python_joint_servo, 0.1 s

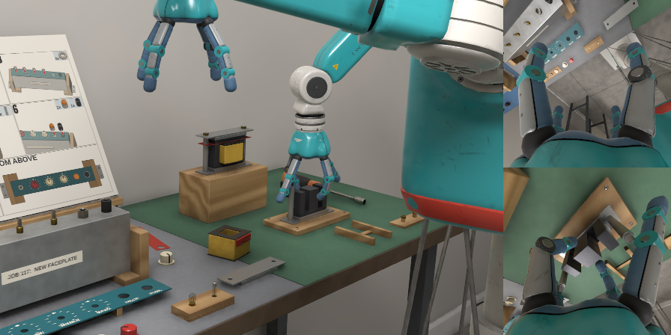R joints 91 49 -123 88 -74 46 59, 475 -289 914, -3 -3 -100, -98 20 2, 43, tips 0 -28 123, 91 0 113, 0 28 123, -87 0 116. L joints 92 54 -68 103 -77 96 -21, 437 174 1189, 0 0 -100, 0 -100 0, 126, tips 0 73 123, 73 0 123, 0 -73 123, -73 0 123. Torso joints 562. Base. Camera -156 960 1324, 51 -82 -25, -85 -53 3
right.servo_j([1.592, 0.848, -2.153, 1.542, -1.292, 0.799, 1.023])
right.gripper.move(0.043)
right.move_thumb(0.000, -0.028, 0.123)
right.move_index(0.091, 0.000, 0.113)
right.move_middle(0.000, 0.028, 0.123)
right.move_ring(-0.087, 0.000, 0.116)
left.servo_j([1.601, 0.948, -1.186, 1.793, -1.340, 1.678, -0.369])
left.gripper.move(0.126)
left.move_thumb(0.000, 0.073, 0.123)
left.move_index(0.073, 0.000, 0.123)
left.move_middle(0.000, -0.073, 0.123)
left.move_ring(-0.073, 0.000, 0.123)
torso.move(0.562)
base.move(0.000, 0.000, 0.000)

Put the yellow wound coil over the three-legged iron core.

right.servo_j([1.598, 0.853, -2.152, 1.547, -1.291, 0.803, 1.023])
right.gripper.move(0.045)
right.move_thumb(0.000, -0.030, 0.123)
right.move_index(0.096, 0.000, 0.109)
right.move_middle(0.000, 0.030, 0.123)
right.move_ring(-0.095, 0.000, 0.109)
